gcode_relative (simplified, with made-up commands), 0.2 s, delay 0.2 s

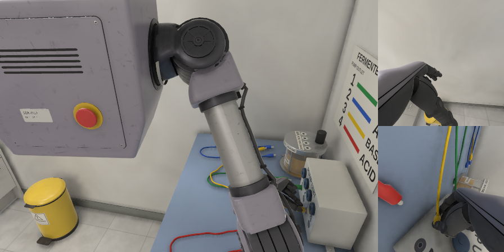R 189 -530 53, -26 -84 -49, 95 -12 -30, 8, tips 14 35 124, 22 60 126, 5 55 125, -12 43 56, -28 40 51. L 569 237 288, 7 -3 -100, -92 -38 -5, 96, tips 15 12 123, 26 -105 124, 5 -106 125, -16 -106 122, -40 -102 103. Base. Camera -419 -249 713, 86 10 -50, 9 -99 -4

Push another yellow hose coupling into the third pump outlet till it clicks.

T1 G91 G1 X-0.9 Y6.9 Z-3.8 A-3.7 B0.6 C0.4 S13.9
T1 M100 (thumb) 0.0 -3.3 0.1
T1 M100 (index) 0.1 2.5 0.2
T1 M100 (middle) 0.0 2.9 0.2
